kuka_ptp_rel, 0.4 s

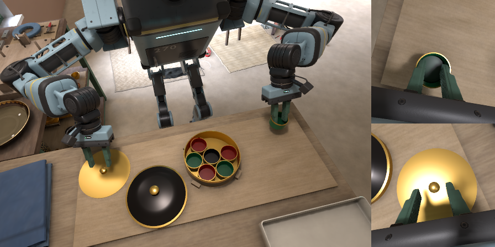R joints 96 69 -58 125 -122 86 64, 527 -356 63, 48 -11 -87, -23 -97 0, 44. L joints 111 57 -71 123 -117 88 64, 537 255 79, 44 0 -90, 2 -100 0, 26. Torso joints 271. Camera 874 -129 671, -56 10 -82, 25 97 -5

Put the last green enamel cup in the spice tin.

L: PTP_REL {A1 4.07, A2 -13.66, A3 -1.38, A4 -3.35, A5 1.22, A6 2.69, A7 -0.65}
L: GRIP(29.5)
